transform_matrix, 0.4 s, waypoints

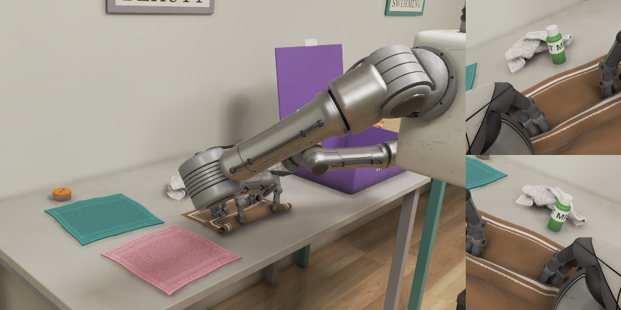R 600 -48 28, -10 27 -96, 99 -1 -11, 65, tips 12 11 134, 25 90 135, 7 94 135, -12 85 132. L 601 80 26, -10 -27 -96, -99 0 11, 50, tips 13 -18 134, 24 -83 135, 7 -86 135, -11 -84 132. Base. Camera -357 1099 667, 66 -69 -31, -71 -71 7
right matrix: 0.037 0.994 -0.103 0.600 0.964 -0.008 0.266 -0.048 0.263 -0.109 -0.958 0.028; gripper: 0.065; thumb: 0.012 0.011 0.134; index: 0.025 0.090 0.135; middle: 0.007 0.094 0.135; ring: -0.012 0.085 0.132
left matrix: 0.027 -0.994 -0.103 0.601 -0.963 0.002 -0.270 0.080 0.268 0.106 -0.957 0.026; gripper: 0.050; thumb: 0.013 -0.018 0.134; index: 0.024 -0.083 0.135; middle: 0.007 -0.086 0.135; ring: -0.011 -0.084 0.132
base: 0.000 0.000 0.000

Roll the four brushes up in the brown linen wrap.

right matrix: 0.081 0.958 -0.275 0.602 0.964 -0.005 0.267 -0.048 0.255 -0.287 -0.923 0.032; gripper: 0.049; thumb: 0.012 0.019 0.134; index: 0.025 0.087 0.135; middle: 0.007 0.089 0.134
left matrix: 0.077 -0.957 -0.279 0.602 -0.963 0.001 -0.270 0.080 0.259 0.290 -0.922 0.030; gripper: 0.033; thumb: 0.013 -0.025 0.133; index: 0.024 -0.080 0.135; middle: 0.007 -0.082 0.135; ring: -0.011 -0.083 0.132
